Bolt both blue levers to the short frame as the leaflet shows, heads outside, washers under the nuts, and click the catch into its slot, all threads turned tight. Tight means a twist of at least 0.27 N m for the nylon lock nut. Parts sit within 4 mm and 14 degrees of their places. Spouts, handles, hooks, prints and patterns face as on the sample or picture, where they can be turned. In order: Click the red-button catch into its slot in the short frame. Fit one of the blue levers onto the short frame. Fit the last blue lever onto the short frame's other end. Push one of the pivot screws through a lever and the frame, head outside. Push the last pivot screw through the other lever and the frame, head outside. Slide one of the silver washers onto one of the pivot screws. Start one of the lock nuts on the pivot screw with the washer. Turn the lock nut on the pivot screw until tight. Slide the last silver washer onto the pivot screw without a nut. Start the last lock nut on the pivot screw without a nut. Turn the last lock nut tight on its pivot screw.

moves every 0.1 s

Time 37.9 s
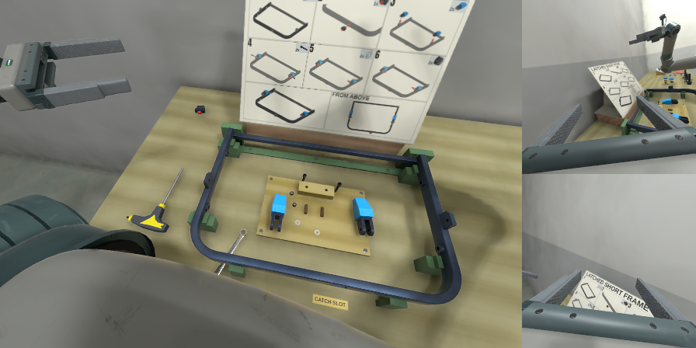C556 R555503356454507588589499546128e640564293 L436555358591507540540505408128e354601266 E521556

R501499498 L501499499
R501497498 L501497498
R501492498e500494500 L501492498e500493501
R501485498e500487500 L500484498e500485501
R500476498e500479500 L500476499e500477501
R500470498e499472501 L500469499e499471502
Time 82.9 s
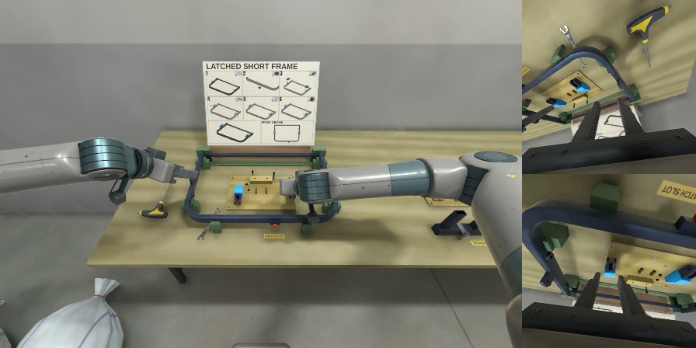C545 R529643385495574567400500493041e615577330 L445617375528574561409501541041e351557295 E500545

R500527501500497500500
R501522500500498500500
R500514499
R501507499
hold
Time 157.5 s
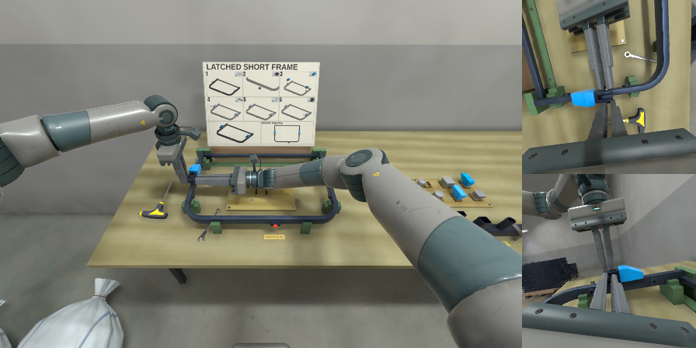C545 R443637386400500498498532595010e562585342 L434639386500600500501500400008e377559323 E500545

R501498500424501500500
R501498500423501500500
R501498500424500500500
R501498500437500500500
R501499499461501500500
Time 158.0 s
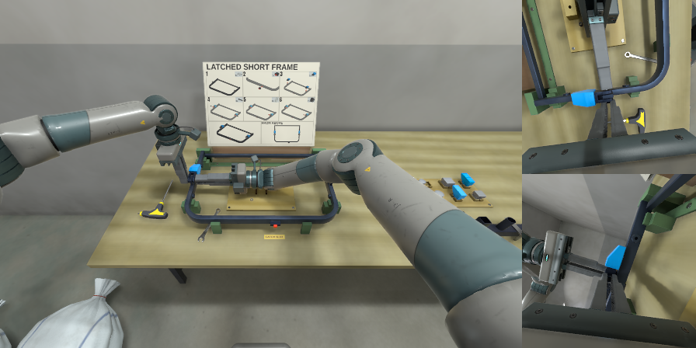C545 R443637386400500498500600508010e558581343 L434639386500600500501500400008e377559323 E500545

R501499499496501500510e504509498
R502499499532501500506e511516496
R502499499559500500500
R501499499572500500500
R501499499574500500500
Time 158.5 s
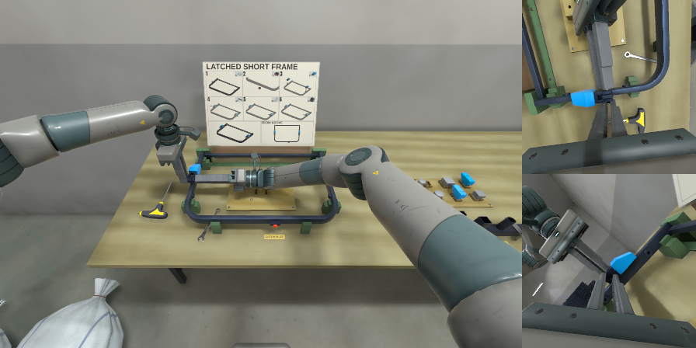C545 R443637386400500499500579562016e562584342 L433638386500600500501500400008e377559323 E500545

R500499498570500501500
R501499498567500501500
R501499499569500500500
R501499499572500500500
R501499498575500500500
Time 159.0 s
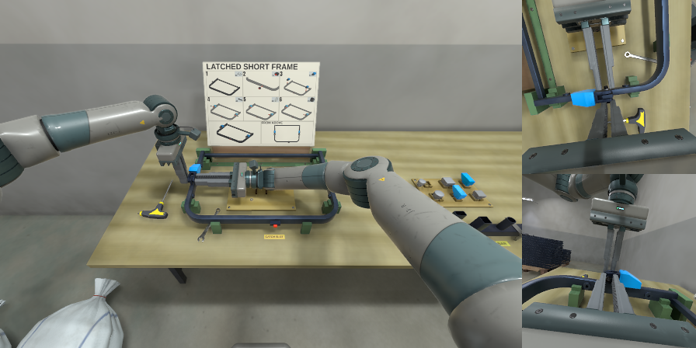C545 R443637386400500499499487599016e565590340 L433638386500600500501500400008e377559323 E500545

R501499498576500500500
R501499498576500500500
R501498499576500500500
R501498499576500500500
R501498499571500500500
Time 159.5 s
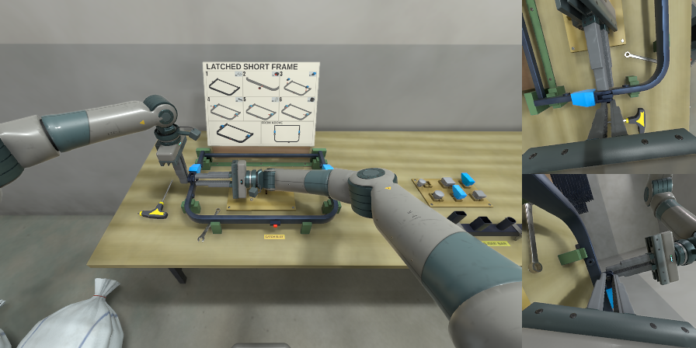C545 R443637386400500499499409542016e568596337 L433638386500600500501500400008e377559323 E500545

R501499499549500500500
R501499499520500500484
R501499499482500500500
R501499499453500500500
R501499499434500500500
